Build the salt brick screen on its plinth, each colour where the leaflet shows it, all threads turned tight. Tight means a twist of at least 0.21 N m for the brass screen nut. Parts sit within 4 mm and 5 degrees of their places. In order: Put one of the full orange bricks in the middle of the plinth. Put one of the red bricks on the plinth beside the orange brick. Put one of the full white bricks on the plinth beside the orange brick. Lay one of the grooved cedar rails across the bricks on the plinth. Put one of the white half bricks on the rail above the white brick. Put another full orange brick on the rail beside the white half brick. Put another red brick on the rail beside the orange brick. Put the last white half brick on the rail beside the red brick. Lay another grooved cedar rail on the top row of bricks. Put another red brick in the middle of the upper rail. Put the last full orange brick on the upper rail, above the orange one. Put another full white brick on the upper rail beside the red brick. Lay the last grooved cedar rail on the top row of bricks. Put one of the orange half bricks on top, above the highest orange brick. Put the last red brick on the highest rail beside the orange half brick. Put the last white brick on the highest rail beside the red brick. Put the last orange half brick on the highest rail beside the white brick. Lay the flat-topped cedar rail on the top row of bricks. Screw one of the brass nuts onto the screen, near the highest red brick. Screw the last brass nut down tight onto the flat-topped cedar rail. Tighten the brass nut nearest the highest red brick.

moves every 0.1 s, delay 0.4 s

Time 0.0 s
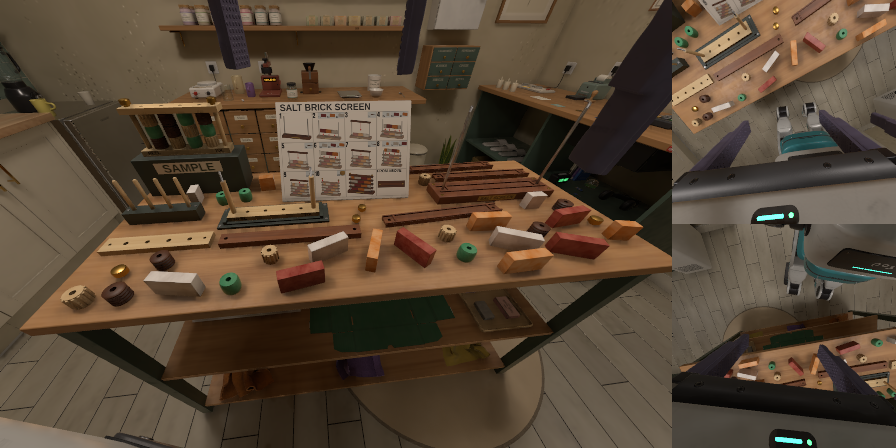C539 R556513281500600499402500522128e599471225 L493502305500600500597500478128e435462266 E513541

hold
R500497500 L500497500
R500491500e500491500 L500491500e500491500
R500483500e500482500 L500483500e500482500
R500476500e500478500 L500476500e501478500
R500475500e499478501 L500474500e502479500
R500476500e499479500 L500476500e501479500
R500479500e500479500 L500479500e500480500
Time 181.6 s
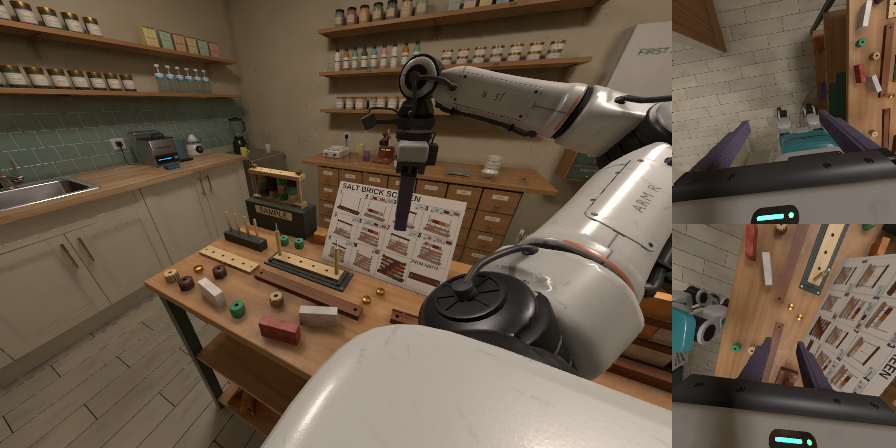C527 R533555359501600499526500597047e590507315 L423507241500600500545500589128e447466175 E437529

B514500500
hold
hold
hold
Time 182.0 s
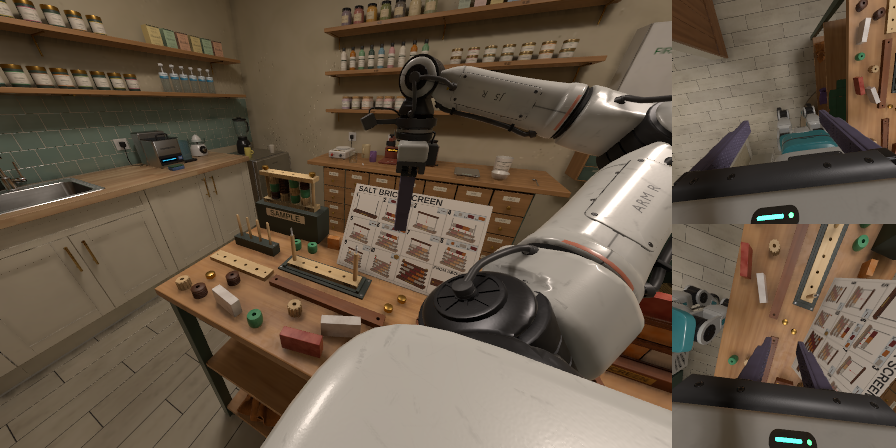C527 R533555359501600499526500597047e590507315 L423507241500600500545500589128e447466175 E437529

hold
hold
hold
hold
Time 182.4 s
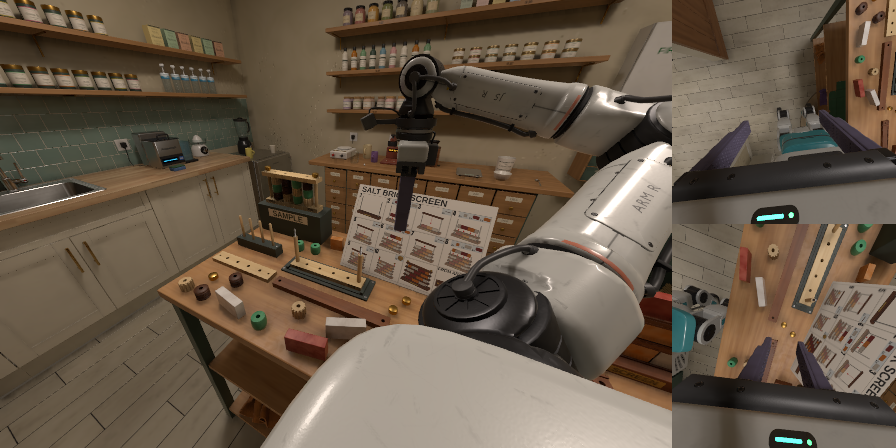C527 R533555359500600500526500597047e590507315 L423507241500600500545500589128e446466175 E437529

R493507495500498500500
R484515491500497500500
R476522487500496500500
R472526484500494500500
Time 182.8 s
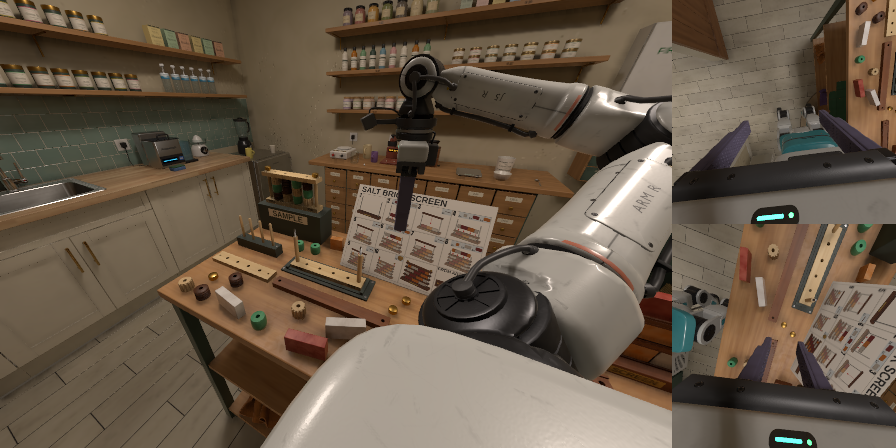C527 R532555358500600500525500597047e590507315 L423507241500600500545500589128e447466175 E437529

R469529482500493500500
R468531481500494501500
R469533482499494501500
R472535484499494501500
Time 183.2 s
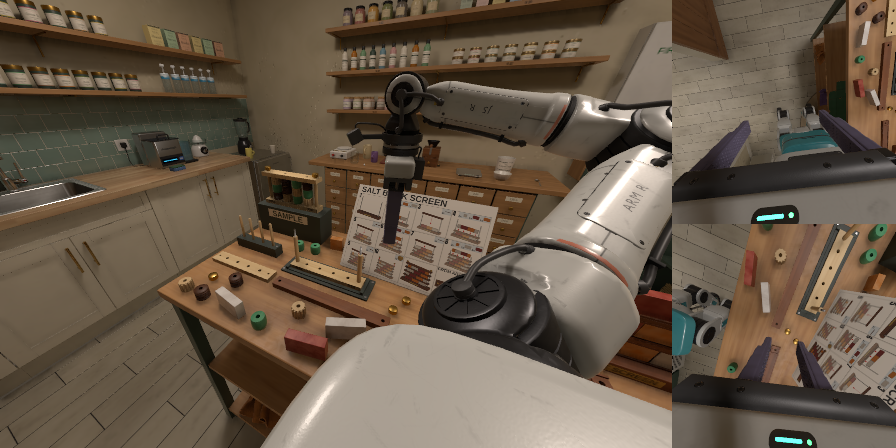C527 R522566352501600500518500598047e588508318 L423507241500600500545500589128e447466175 E437529

R477539486500495501500
R481541489500496500500
R486542492
R490541494500498501500
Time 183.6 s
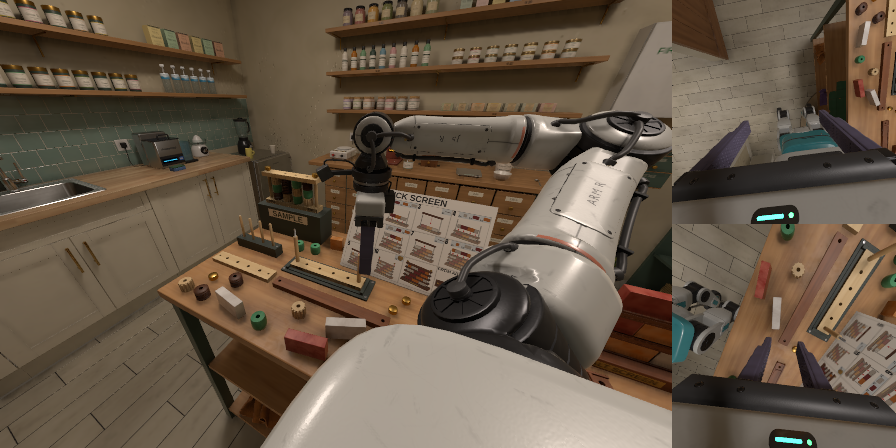C527 R509581345501600499509501600047e583511328 L423507241500600500545500589128e447466175 E437529

R495534497
R498525499
R500514500
hold
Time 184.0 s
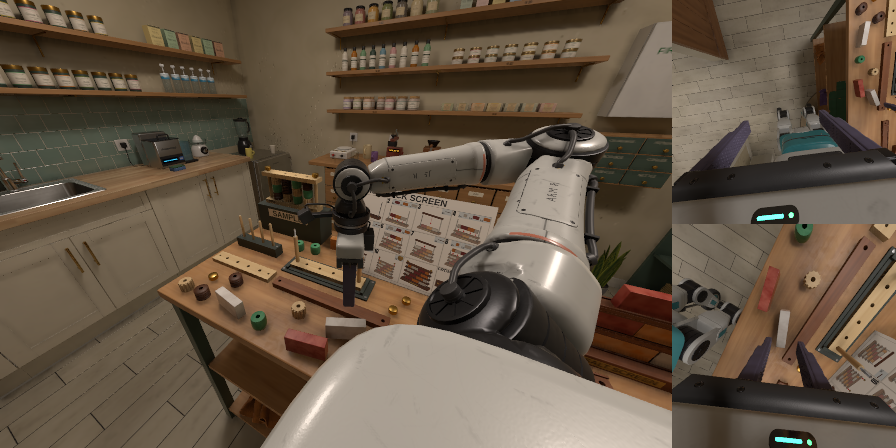C527 R504597341501600499505501600047e577516335 L423507241500600500545500589128e447466175 E437529

hold
hold
R499511500
R499522500
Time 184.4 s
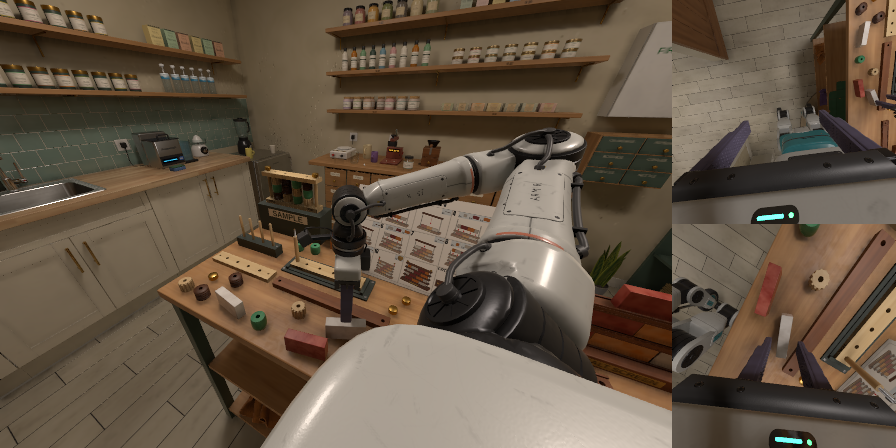C527 R504604341501600499505501600047e575516336 L423507241500600500545500589128e447466175 E437529

R500529500
R500531500
R500527500
R500520500
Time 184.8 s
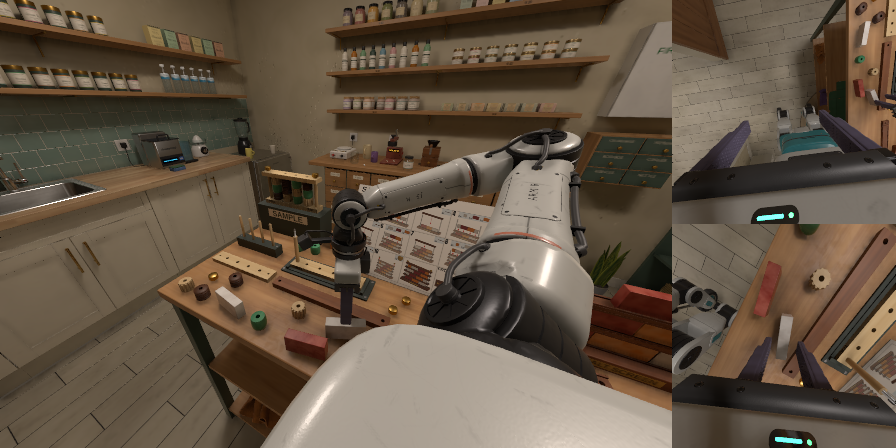C527 R503609341500600499505501600047e574518338 L423507241500600500545500589128e447466175 E437529

R500510500
R500503500
hold
R500500500500500500460
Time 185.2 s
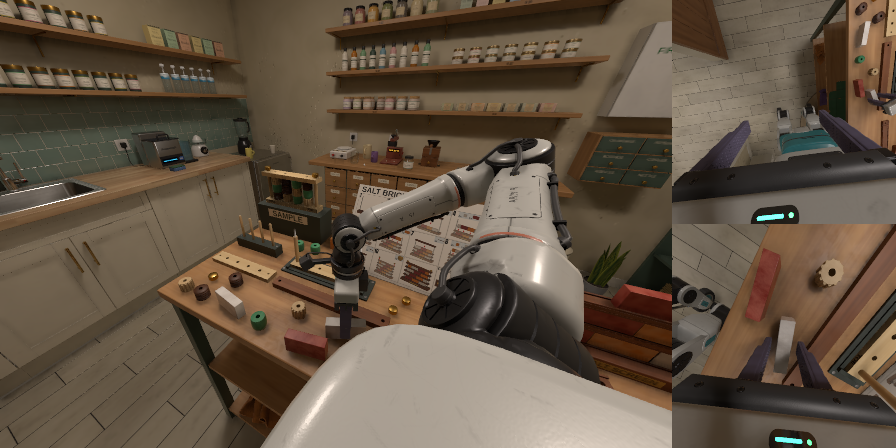C527 R503621341501600499505501600047e571521341 L423507241500600500545500589128e447466175 E437529

R500500500500500500460
R500500500500500500460
hold
R500500500500500500460
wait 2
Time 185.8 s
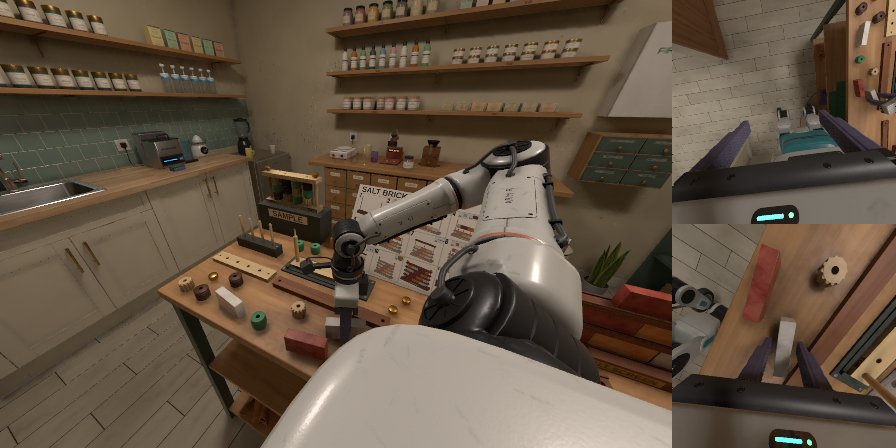C527 R503621341500600500505500600041e571521341 L423507241500600500545500589128e447466175 E437529

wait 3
R500488500
R500475500
R500462500
R502454501e512491487
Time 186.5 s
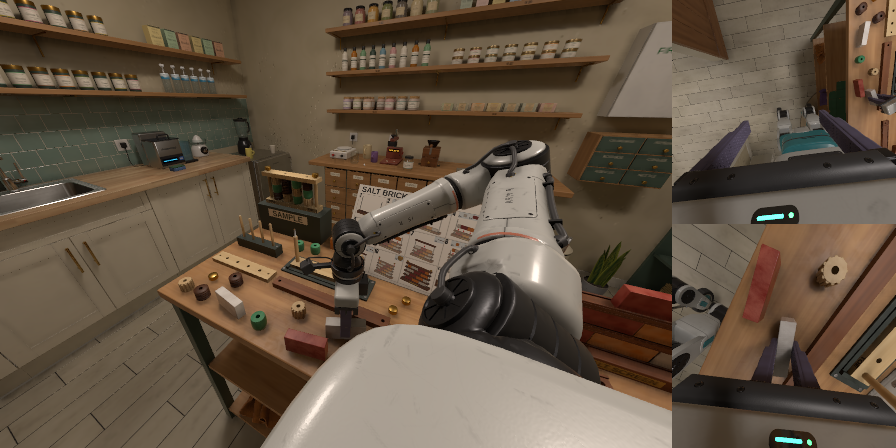C527 R503621341500600499505501600025e571521341 L423507241500600500545500589128e447466175 E437529

R510454506500502500500
R519457511500504500500
R526461516500506500500
R530464518500506500500
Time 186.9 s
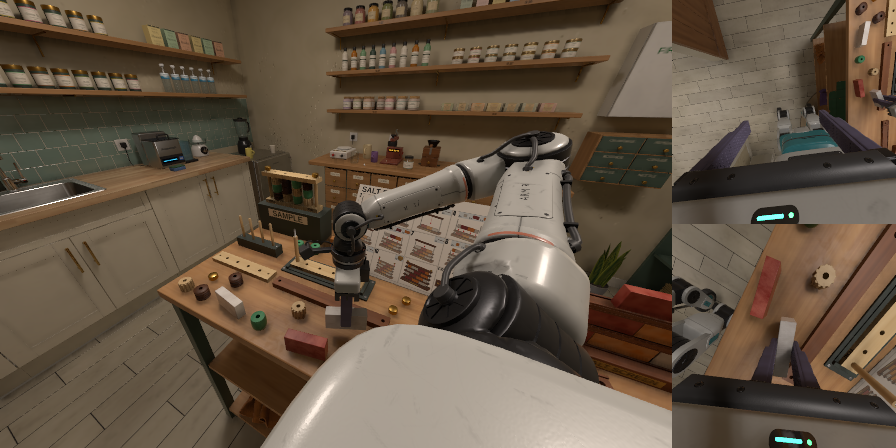C527 R504606341500600500505500600025e575517337 L423507241500600500545500589128e447466175 E437529

R532465519500506499500
R531465518500507499500
R530466518500507499500
R529468517500506499500
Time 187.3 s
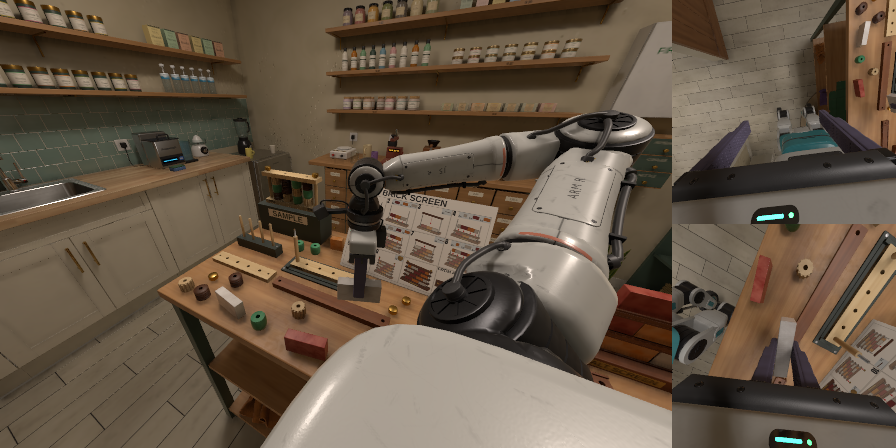C527 R514589347500600499513501599025e584509324 L423507241500600500545500589128e447466175 E437529

R524474514501505500500
R517481510501503500500
R509489506
R503496502500501499500
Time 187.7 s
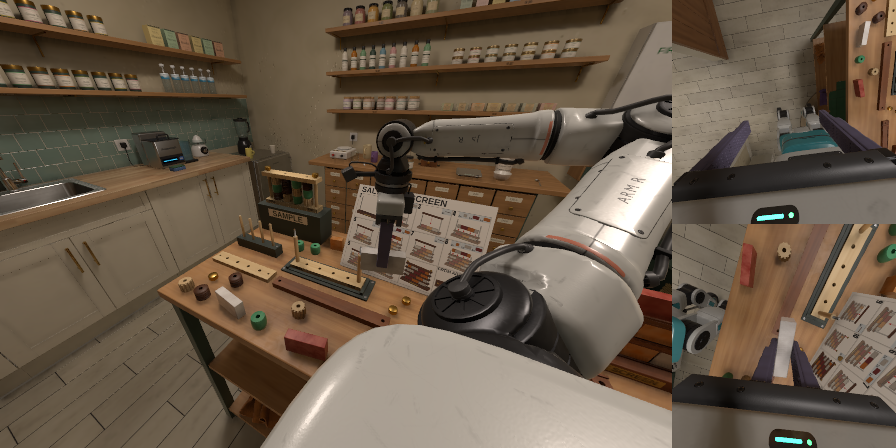C527 R527574355500600499522501597025e590505314 L423507241500600500545500589128e447466175 E437529

hold
R499500500500500500500
R499499500 B499500500
B494500500
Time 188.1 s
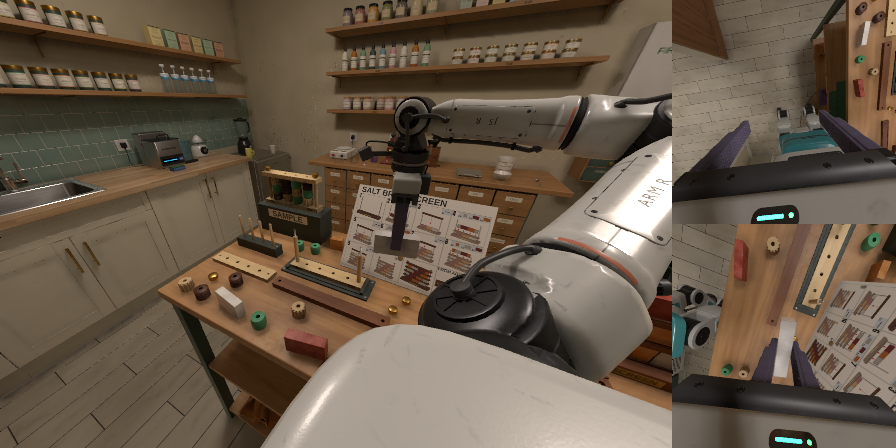C527 R532569358500600499525500597025e591505311 L423507241500600500545500589128e447466175 E437529

B484500500
B473500501
B462500501
B453500501
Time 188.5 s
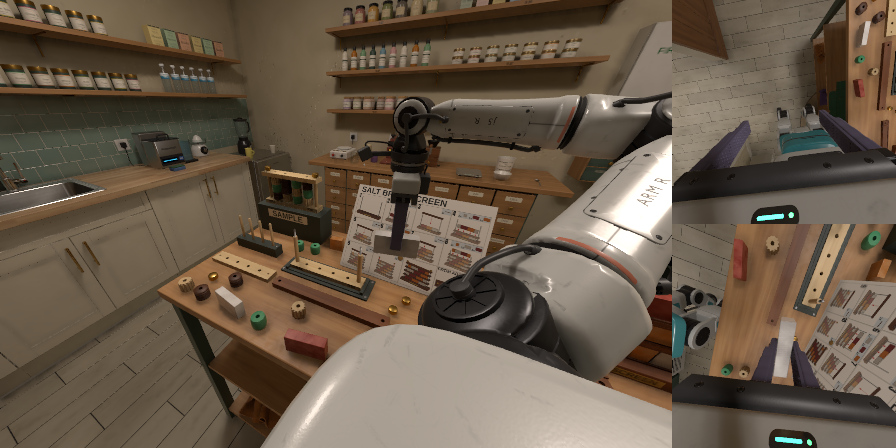C527 R532569358500600499525501597025e591504311 L423507241500600500545500589128e447466175 E437529

B446500501
R501499499 B440500501
B436500501
B434500501
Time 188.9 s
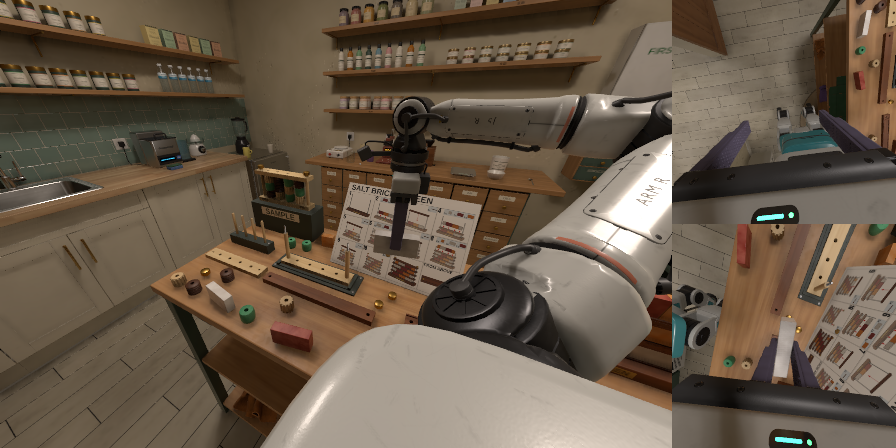C527 R532569358500600499525501597025e591504312 L423507241500600500545500589128e447466175 E437529

B435500501
B437500501
B440500501
B446500501
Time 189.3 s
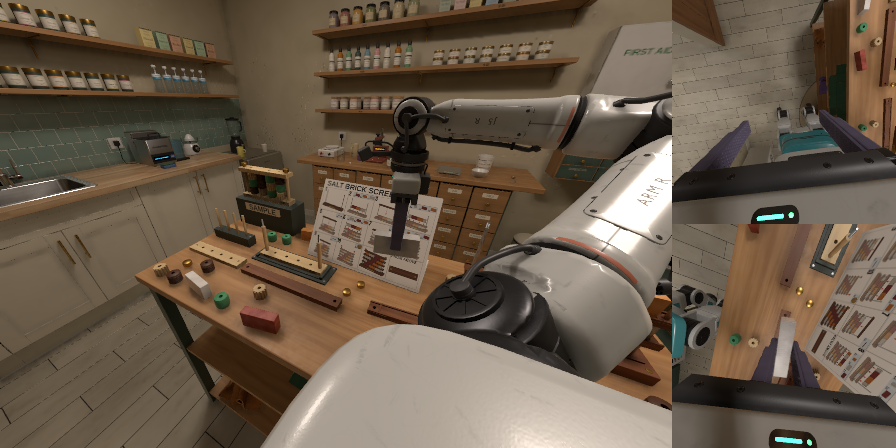C527 R532569358500600499525500597025e587505313 L423507241500600500545500589128e443466177 E437529

B454500501
B462500501
B472500501
B483500501
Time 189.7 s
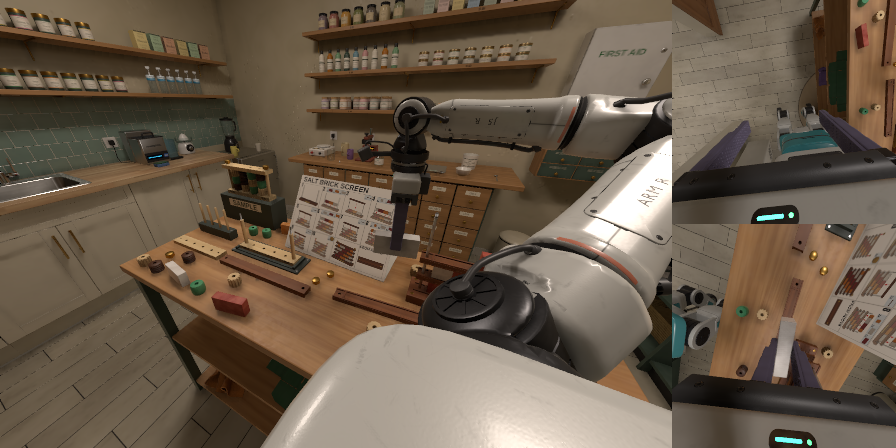C527 R532569358500600500525500597025e590505312 L423507241500600500545500589128e446466175 E437529

hold
hold
hold
hold
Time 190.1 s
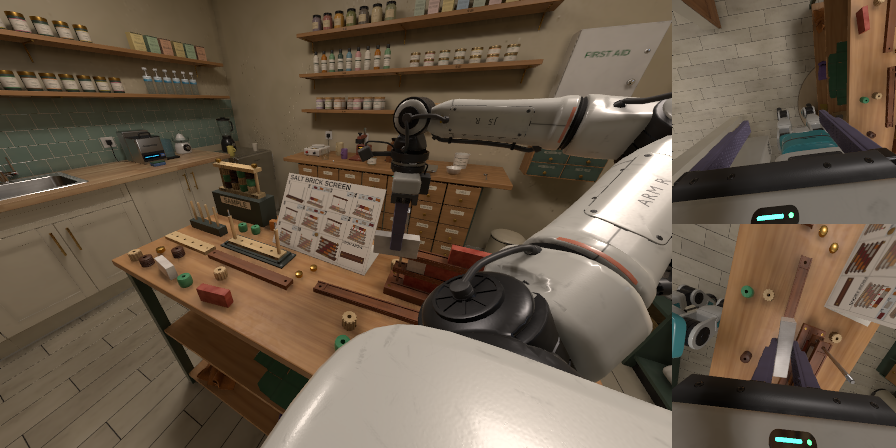C527 R532569358500600500525500597025e590505312 L423507241500600500545500589128e446467175 E437529

hold
hold
hold
hold
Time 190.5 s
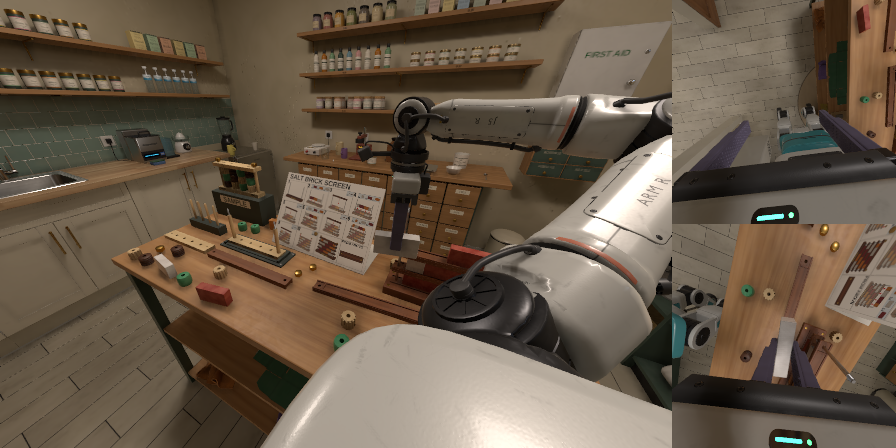C527 R532569358500600499525501597025e591505312 L423507241500600500545500589128e447466175 E437529

hold
R511499507500502500500
R524499516500505500500
R535499523500508500500
R542499527500509500500
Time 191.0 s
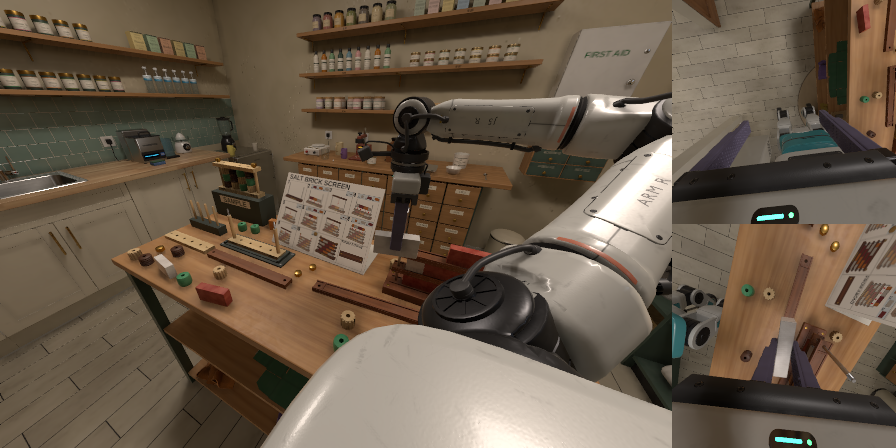C527 R532569358500600499525501597025e590505312 L423507241500600500545500589128e447466175 E437529

R544499528501509500500
R541500526501509499500
R529505519500507499500
R516511510500503499500
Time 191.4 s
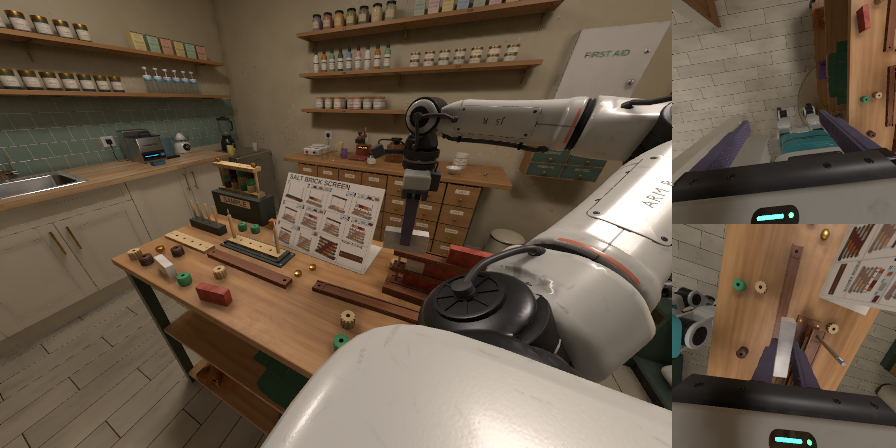C527 R545569367499600499535501594025e592505309 L423507241500600500545500589128e447466175 E437529

R507518504501501499500
R503523500
R501524499
R501521499
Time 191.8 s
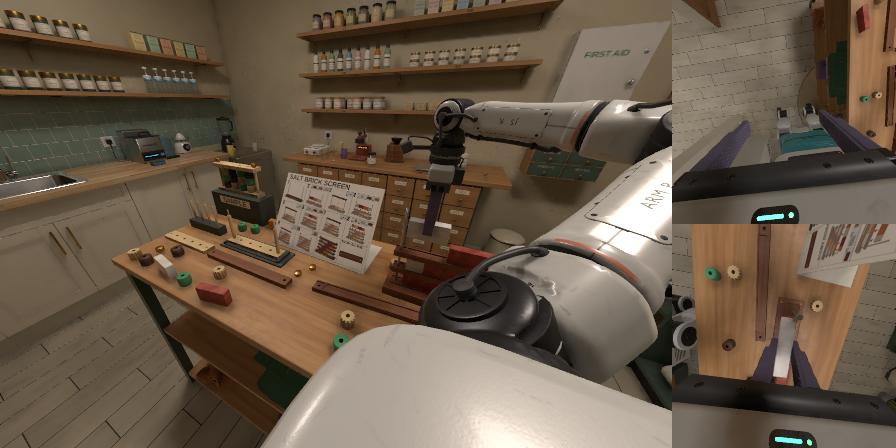C527 R558571375499600499544501590025e593507309 L423507241500600500545500589128e446466175 E437529

R501516499
R500510499
R499504500
hold
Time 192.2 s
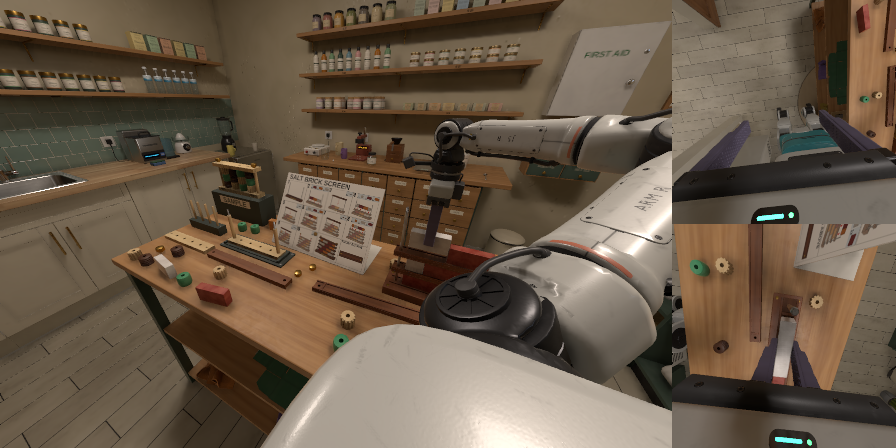C527 R560582376500600500545500589025e594509309 L423507241500600500545500589128e447466175 E437529

hold
R500501500500500500533
hold
hold
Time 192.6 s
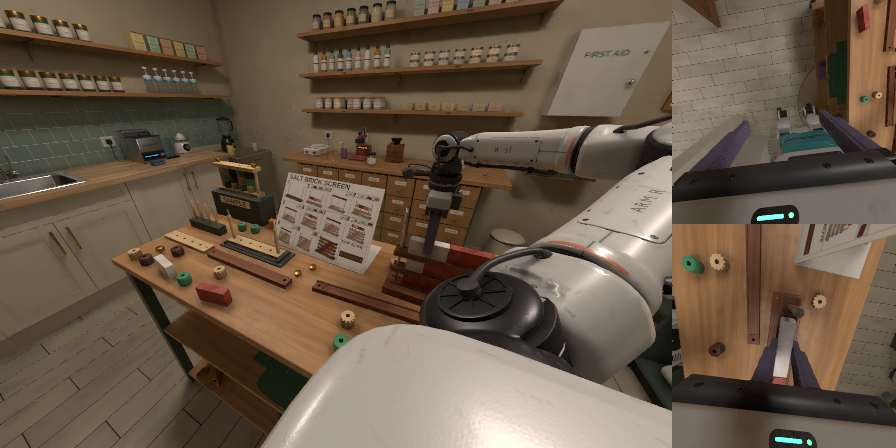C527 R560585376500600500545500589025e594510310 L423507241500600500545500589128e447466175 E437529

hold
R500501500
hold
R500498500
R500488500
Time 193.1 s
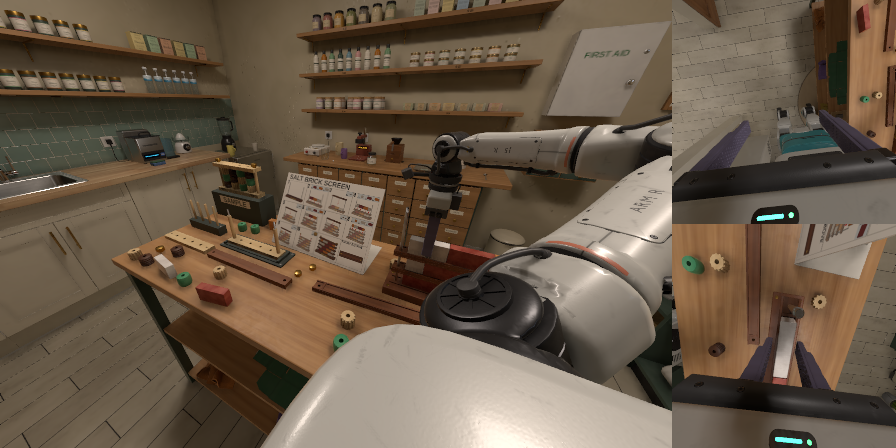C527 R560585376500600500545500589058e594510309 L423507241500600500545500589128e447466175 E437529

R500476500
R500464500e498494498
R499456500
R495454499
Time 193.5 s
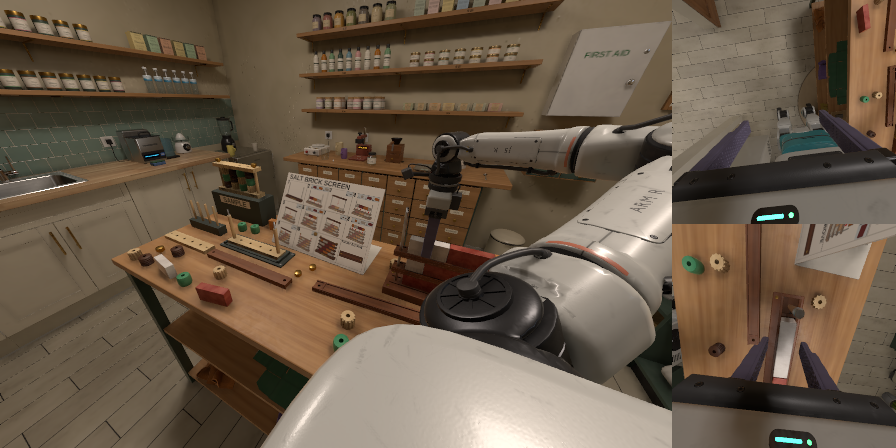C527 R560582376500600500545500589058e594509309 L423507241500600500545500589128e447466175 E437529

R489459497
R474481492499498500500
R460503489499497500500
R454515487500497500500
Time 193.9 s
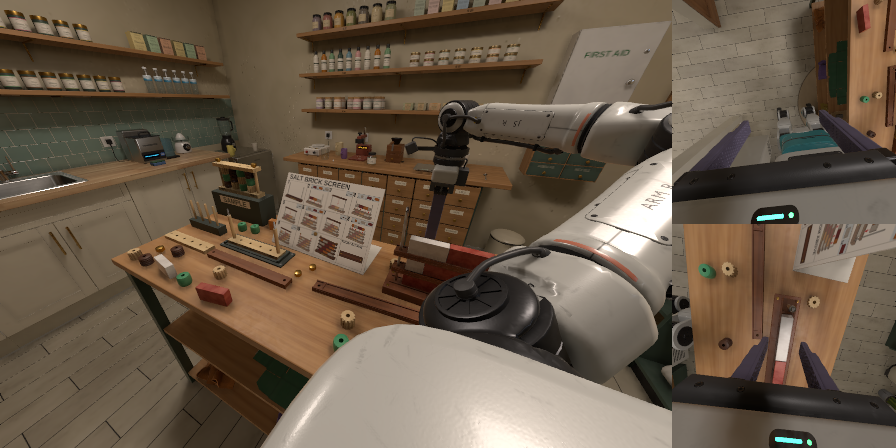C527 R559565376500600500545500590058e592505309 L423507241500600500545500589128e447466175 E437529

R454517487500498500500
R455520487500498501500
R458524488500498501500
R467531491500498501500
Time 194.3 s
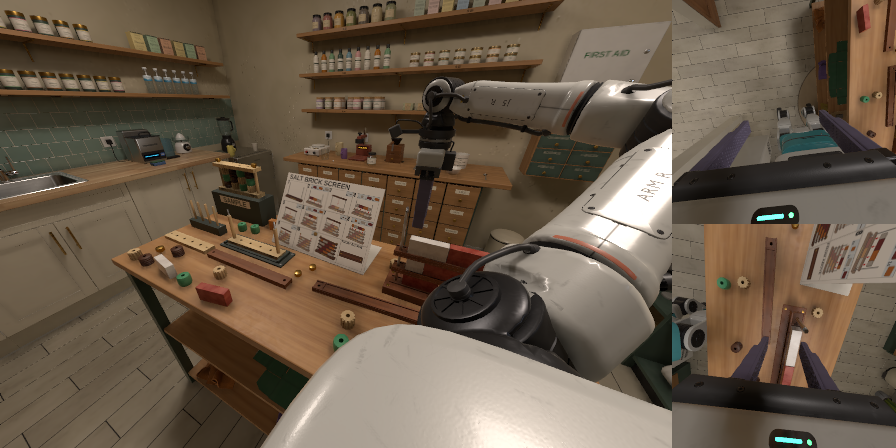C527 R544563371501600499542500591058e589502312 L423507241500600500545500589128e447466175 E437529

R477536494
R487534496500499501500
R495527498
R498514500
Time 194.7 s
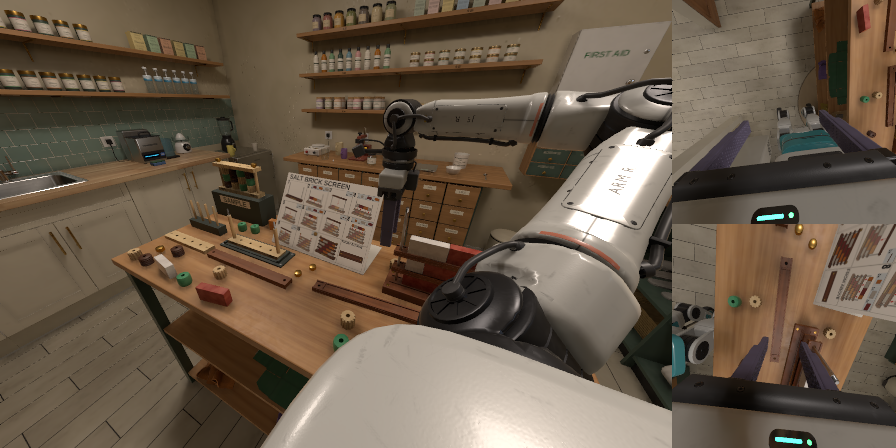C527 R527574366501600500539500592058e585503319 L423507241500600500545500589128e447466175 E437529

R499504500
hold
hold
hold
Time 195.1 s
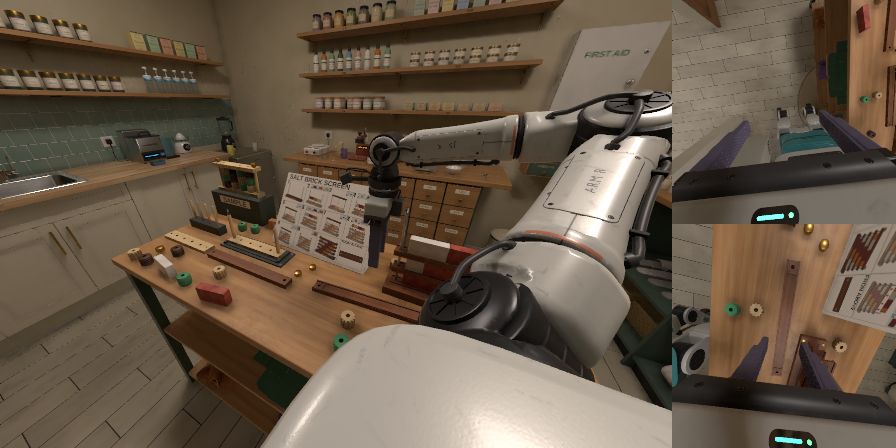C527 R523585365500600500538500592058e583505323 L423507241500600500545500589128e447466175 E437529

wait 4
R501512500
R501526500
R500539500
R499547501
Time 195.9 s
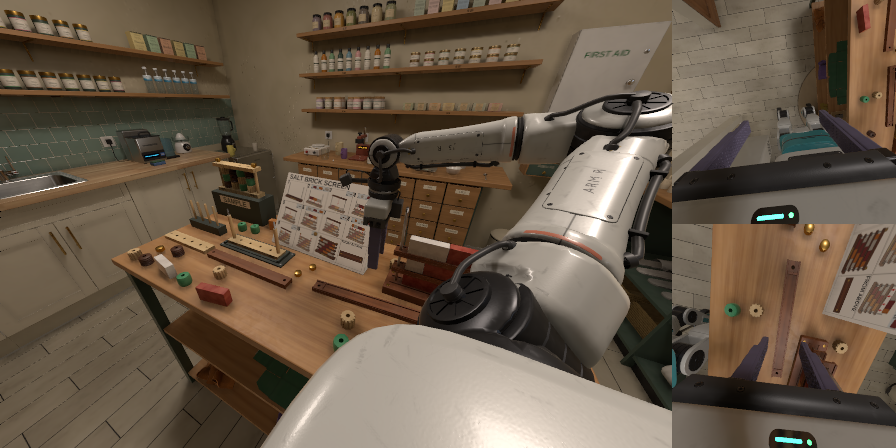C527 R523585365500600500538500592058e584505323 L423507241500600500545500589128e447466175 E437529

R500549500
R500547500
R500542500
R500538500e494514513
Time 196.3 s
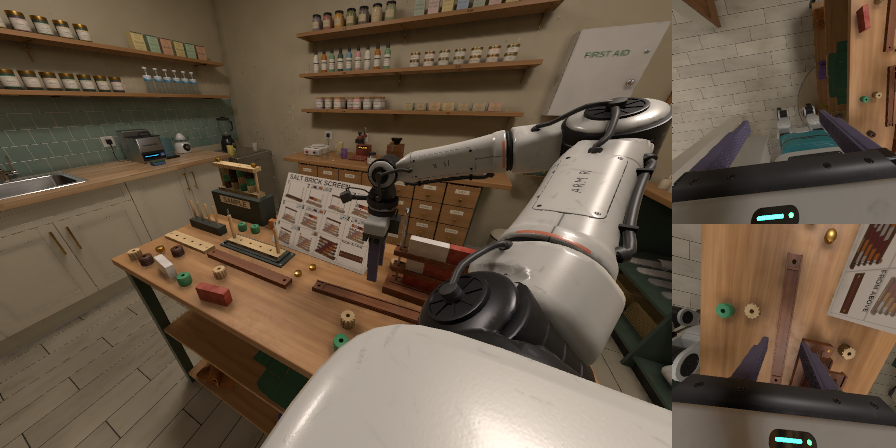C527 R523604365500600499538500592058e582508326 L423507241500600500545500589128e447466175 E437529

R500530500
R500522500
R501511500
hold
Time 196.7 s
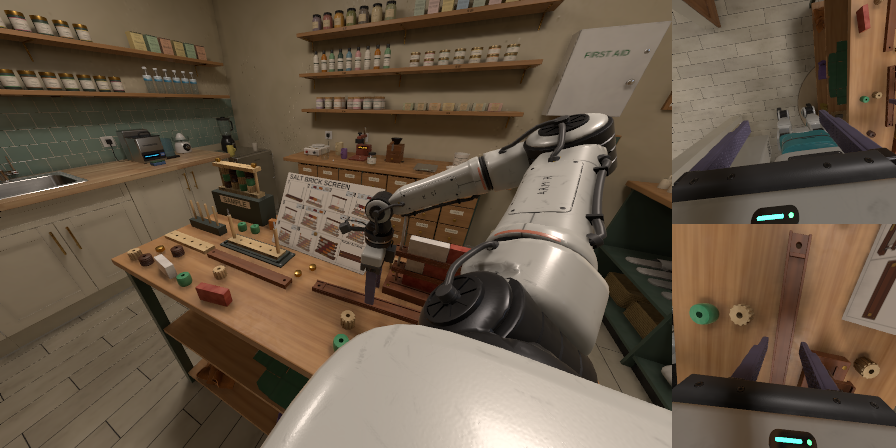C527 R523620365500600499538500592058e578513333 L423507241500600500545500589128e447466175 E437529

R500500500
R500500500500500500460
R500500500500500500460
R500500500500500500460
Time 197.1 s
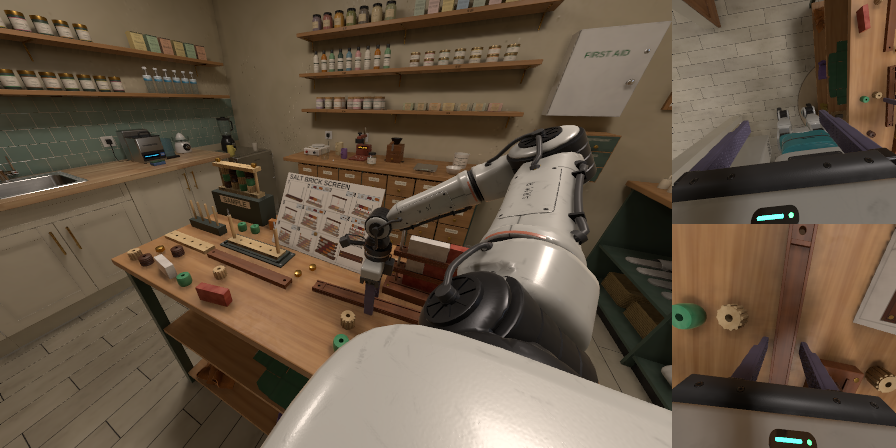C527 R523626365500600500538500592058e577516335 L423507241500600500545500589128e447466175 E437529

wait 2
R499500500500500500460
hold
R500500500
hold
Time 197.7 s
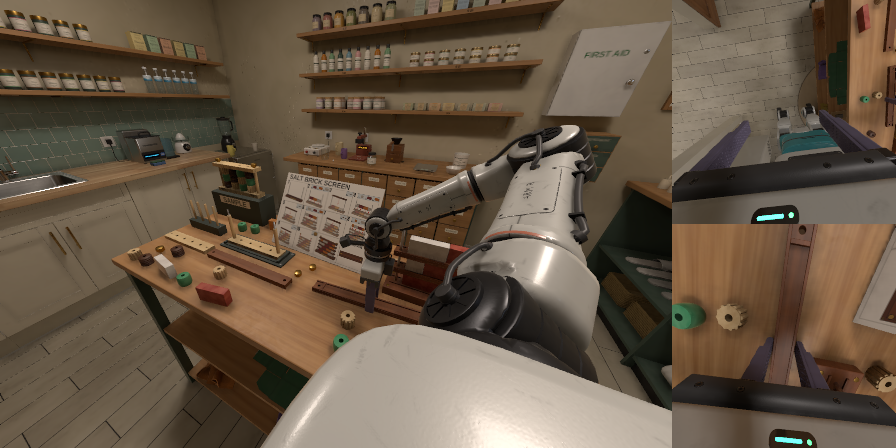C527 R523626365500600500538500592037e577516335 L423507241500600500545500589128e447466175 E437529

hold
R500486500
R500471500
R500459500
R500451500
R500446500
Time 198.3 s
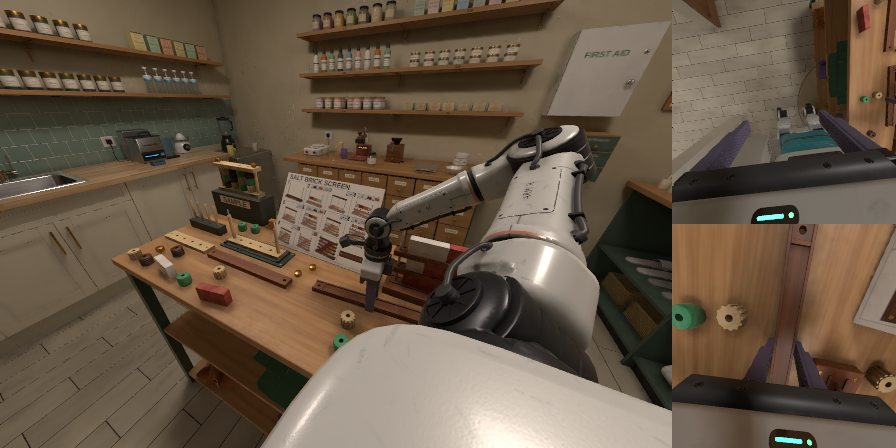C527 R523624365500600500538500592037e578515334 L423507241500600500545500589128e447466175 E437529

R500446500e509492485
R500446500
R501445500
R504446501
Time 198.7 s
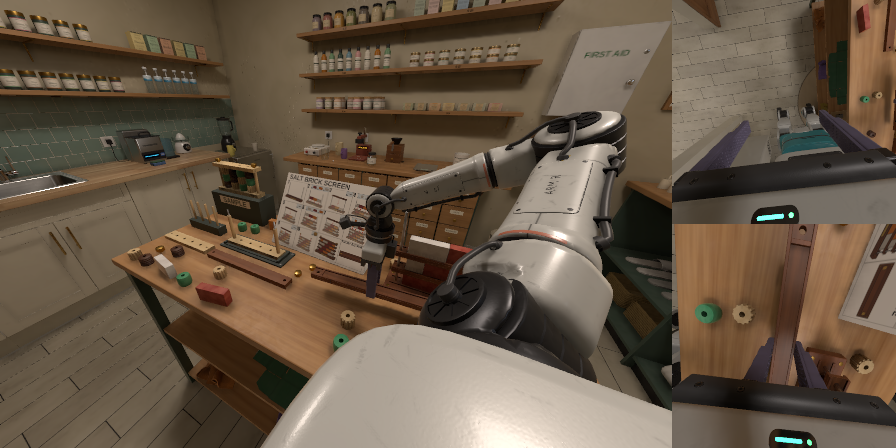C527 R523603365500600500538500592037e582508327 L423507241500600500545500589128e447466175 E437529

R509447503
R517450506499501500500
R526455510500502500500
R535463513500503501500
